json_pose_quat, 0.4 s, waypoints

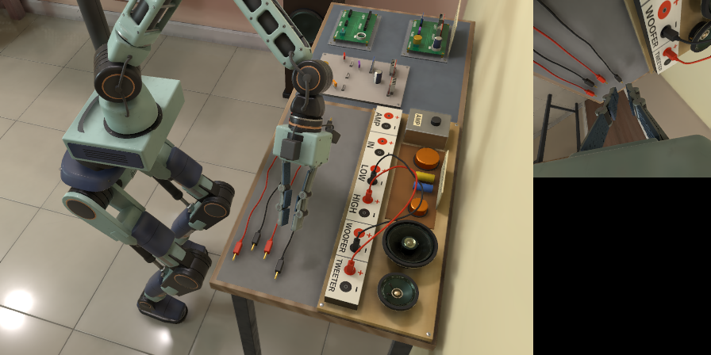R 497 -254 954, -3 -59 -81, 92 -33 20, 21. Base. Camera 630 -831 1801, -19 61 -77, 97 24 -5
{"arm": {"position": [0.497, -0.254, 0.954], "rotation": [0.249, 0.794, 0.523, -0.184], "gripper": 0.021}, "base": [0.000, 0.000, 0.000]}

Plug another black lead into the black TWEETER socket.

{"arm": {"position": [0.485, -0.290, 0.898], "rotation": [0.284, 0.660, 0.622, -0.313]}}
